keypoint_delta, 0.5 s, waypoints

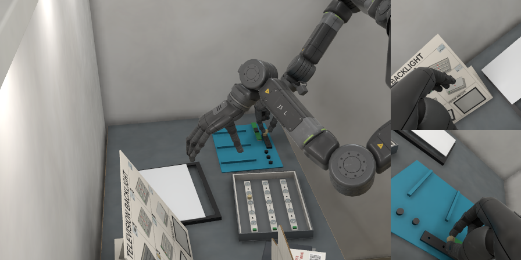R 181 971 1864, -4 100 -1, -99 -4 -9, 0, tips 14 35 124, 17 56 125, 7 44 64, -10 41 57, -22 41 52. L 11 773 1382, 0 100 0, 100 0 9, 96, tips 15 12 123, 21 -106 124, 4 -106 125, -13 -107 122, -28 -104 102. Base. Camera 1827, -2 46 89, 100 5 0

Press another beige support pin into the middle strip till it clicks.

R489479370505501501496500500t503516495i502486494m500501500r500502498l500501498 L500500500500500500500500500 B500500500
